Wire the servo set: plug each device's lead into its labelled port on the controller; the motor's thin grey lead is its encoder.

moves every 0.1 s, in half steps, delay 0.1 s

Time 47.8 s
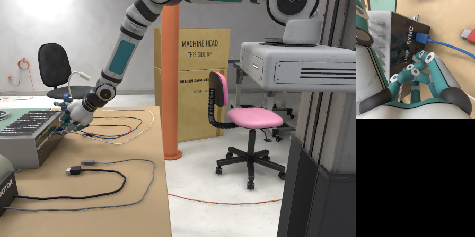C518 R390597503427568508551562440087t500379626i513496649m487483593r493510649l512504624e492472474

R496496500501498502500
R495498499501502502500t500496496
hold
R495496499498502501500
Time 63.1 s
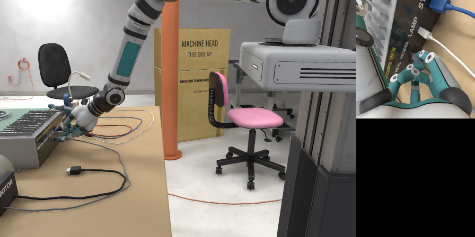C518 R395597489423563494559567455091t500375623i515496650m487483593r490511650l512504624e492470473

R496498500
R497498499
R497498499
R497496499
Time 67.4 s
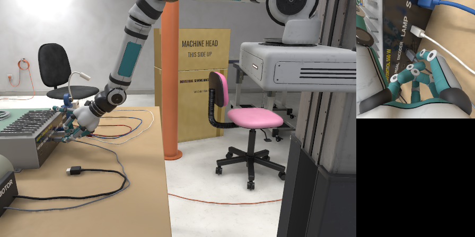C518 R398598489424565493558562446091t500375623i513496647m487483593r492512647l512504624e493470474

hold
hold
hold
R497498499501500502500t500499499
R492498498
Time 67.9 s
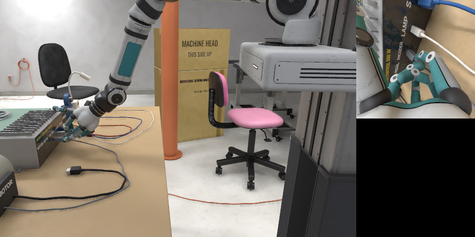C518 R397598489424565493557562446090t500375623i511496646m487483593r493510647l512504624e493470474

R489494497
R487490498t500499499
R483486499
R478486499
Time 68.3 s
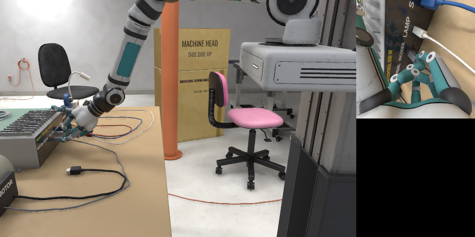C518 R396598489424565493557562446091t500374621i512498646m487483593r494512647l512504624e492470473

R476488498t500500501i500497501
R474492500r497495500
R477494500i497496500r497495499
R483494499
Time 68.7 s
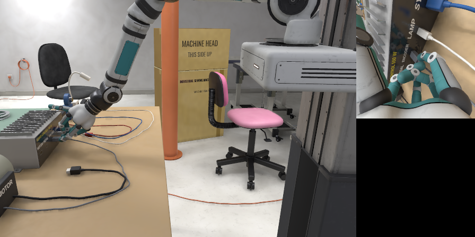C518 R394597489425565493558561446092t500376623i516498648m487483593r497517648l512504624e492470473

Rt500501501i496501498r495493499
Rr493493500
R489496502t500505504i497502499
R501498502r493492500
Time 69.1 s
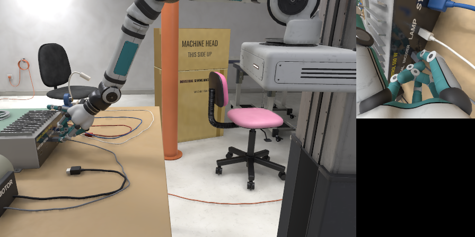C518 R393597489425565493558561446092t500377624i515496648m487483593r498518647l512504624e492470473

R511502503r493492500
R521508504t500502501i497503498
R527508502i498504498r496496500
R523504503i497499499r500498500
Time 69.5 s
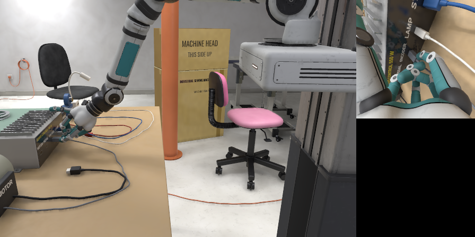C518 R396598489424564493557562447087t500381627i513499647m487483593r491511647l512504624e492470474

hold
hold
hold
Ri506498500r496505500
hold
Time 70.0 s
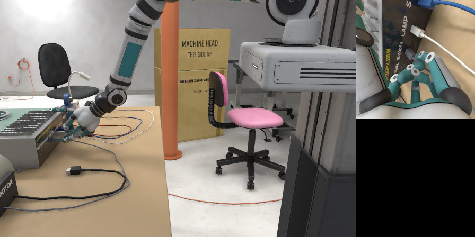C518 R398598489424564493557562446086t500381627i511496647m487483593r492511647l512504624e493470474

Ri506498500r496505500
R502498499i506498500r497505500
Ri505498500
Ri504499500
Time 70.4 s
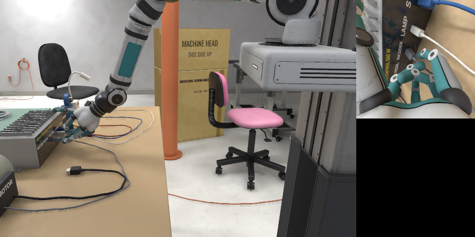C518 R398599489424564493557562446091t500381627i518494647m487483593r488516647l512504624e493470474

hold
hold
hold
R507484500
R515468505
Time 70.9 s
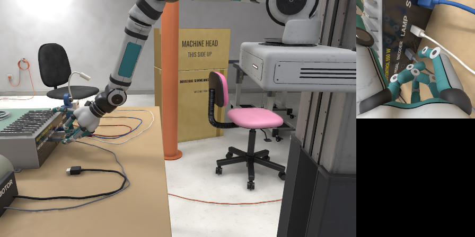C518 R398598489424564493557562446092t500381627i521493647m487483593r487518647l512504624e493469474

R525456522500502500500
R537460541500504500500
R545472566
R550488586498502501500
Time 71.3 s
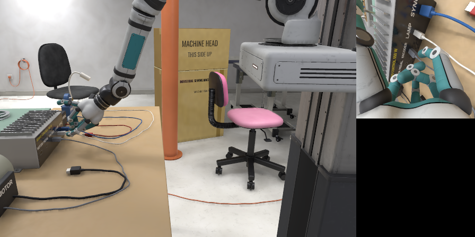C518 R404590495424564495556562446092t500381627i521493647m487483593r487518647l512504624e497461479

R552500597498504501500
R553508594
R546516582500502500500
R540524569500502500500
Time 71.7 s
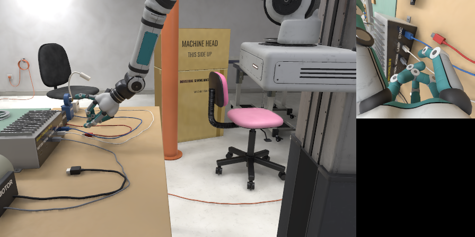C518 R414591515423564496555562444092t500381627i521493647m487483593r487518647l512504624e504463491

R531532551
R522530536500502500500
R514524519
R509514511
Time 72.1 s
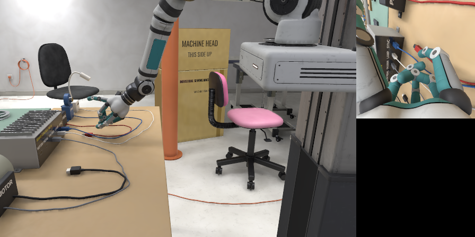C518 R420598525423564496554562443092t500381627i521493647m487483593r487518647l512504624e506469496

hold
hold
hold
hold
hold
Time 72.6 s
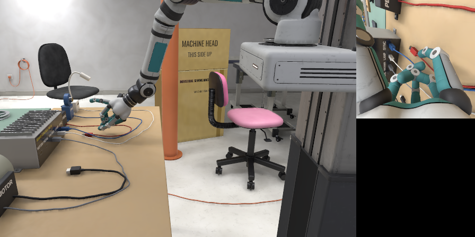C518 R420599526423564497554562443092t500381627i521493647m487483593r487518647l512504624e507470497

hold
hold
R502498496
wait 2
R502496499
hold
R500498500
R490502499500502500500
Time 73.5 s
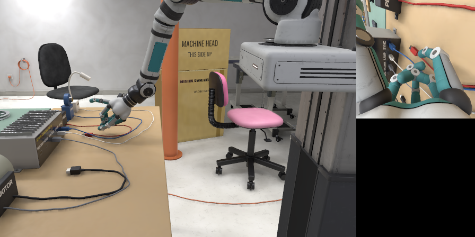C518 R420599526423564497554562443092t500381627i521493647m487483593r487518647l512504624e507470497

R478506499502504499500
R468510498
R465512496500504500500
R466512490501504502500
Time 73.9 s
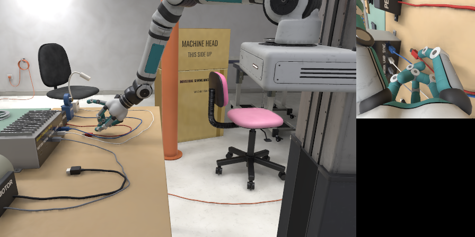C518 R415601526424564498553562442092t500381627i521493647m487483593r487518647l512504624e504474494

R473514486501504502500
R481516484500504500500
R488518484500504500500
R492512491
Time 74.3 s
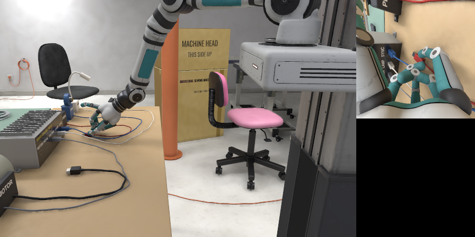C518 R409605524423564501551562441092t500381627i521493647m487483593r487518647l512504624e501478492

R496508498
hold
hold
hold
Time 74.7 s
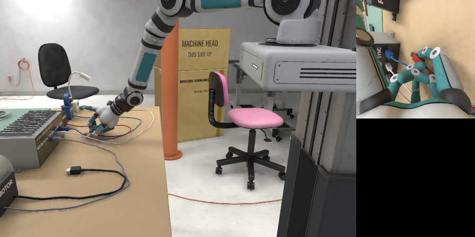C518 R408607523423564501551562440092t500381627i521493647m487483593r487518647l512504624e501480491

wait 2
Ri494502500r504494500
hold
Ri494502500
Ri494502500r504494500
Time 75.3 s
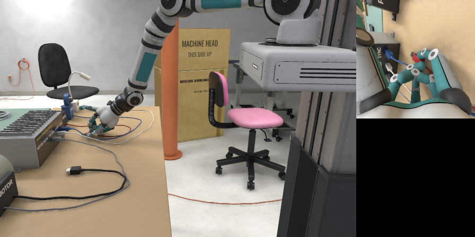C518 R408607523423564501551562440088t500381627i517495647m487483593r490514647l512504624e501480491

Ri494502500r504494500
Ri494502500
Ri494503499r505494498
Ri492505497r507493496
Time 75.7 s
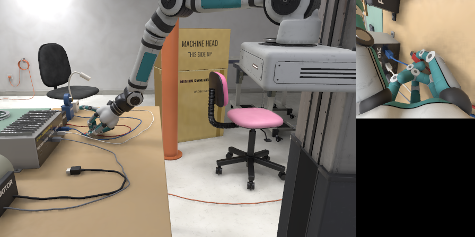C518 R408607523423564501551562441087t500381627i515494650m487483593r490511650l512504624e501480491

hold
hold
R502488499
R502474499
R501454497500498500500
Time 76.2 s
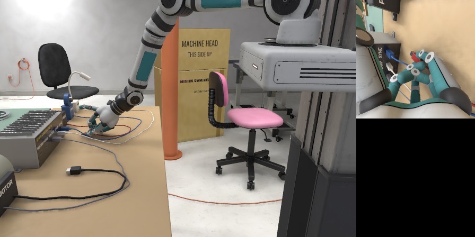C518 R408604523423564501551562441087t500381627i515494650m487483593r491511649l512504624e501478491

R501442490
R497434469500496500500
R497438441500494500500
R494458417500494500500
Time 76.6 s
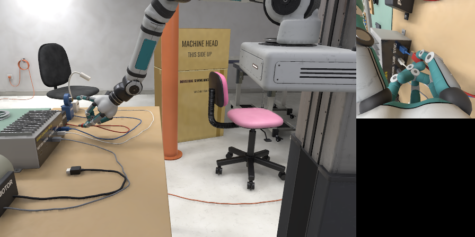C518 R408592517423564499553562442087t500381627i515494650m487483593r491511649l512504624e501465488

R492482402500494500500
R493496396499494498500
R493498396499494498500
R491498398498494501500
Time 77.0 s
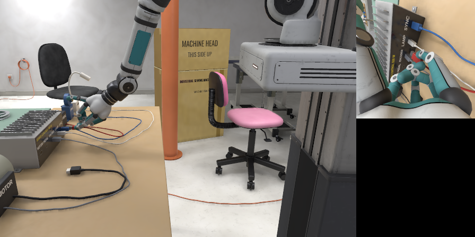C518 R406590496424565496555562444087t500381627i515494650m487483593r491511649l512504624e497459477

R491502398498494501500
R486508412500494500500
R481518430500494500500
R478524457
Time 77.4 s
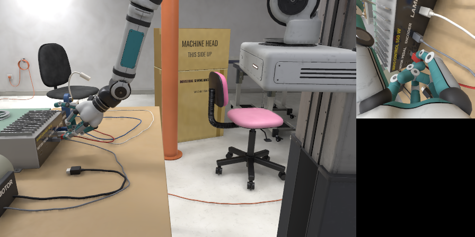C518 R402592477424565493558562446087t500381627i515494650m487483593r491511649l512504624e493460468

R479528478498498501500
R483520492498498501500
R492512498
R498502501
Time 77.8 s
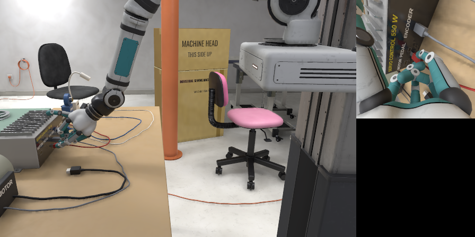C518 R399597474424564491558561447087t500381627i515494650m487483593r491511649l512504624e491465466

hold
R502498499
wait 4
R501498502
R502498503
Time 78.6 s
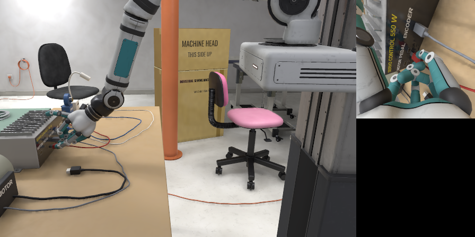C518 R399597474424564491558561447087t500381627i515494650m487483593r491511649l512504624e491466466

hold
hold
hold
R499496498505502501500
R496494498510502501500
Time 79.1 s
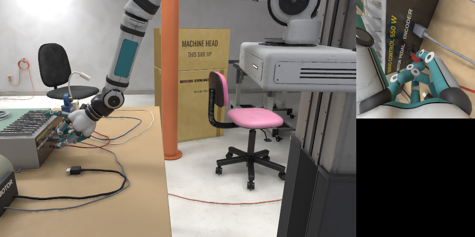C518 R399597474424564491558562447087t500381627i515494650m487483593r491511649l512504624e491466466

R495496499507502500500
R494498501
R493498500
R493498500
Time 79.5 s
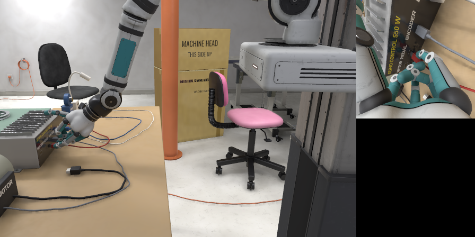C518 R397597474424564495557564449087t500381627i515494650m487483593r491511649l512504624e490466464

R495498499
R497496499
R497496499
R496496500
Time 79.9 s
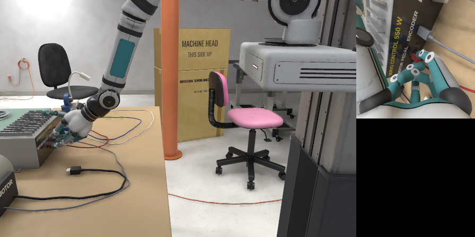C518 R396597474424565495557564449087t500381627i515494650m487483593r491511649l512504624e490466464

hold
R497498499
R496498500
R496498500
